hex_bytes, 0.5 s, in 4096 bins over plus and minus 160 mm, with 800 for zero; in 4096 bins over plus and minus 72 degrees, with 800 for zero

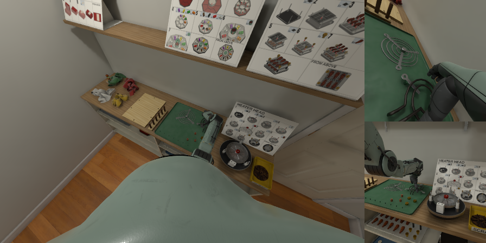R 215 907 604, 11 99 7, -20 -4 98, 115, tips 19 -26 140, 27 135 142, 5 136 143, -16 136 140. Base. Camera 1807, 0 83 56, 100 0 0

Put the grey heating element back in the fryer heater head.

8097F287F80080080000080082781B7FF82D7EA8008147F3800800800800800800
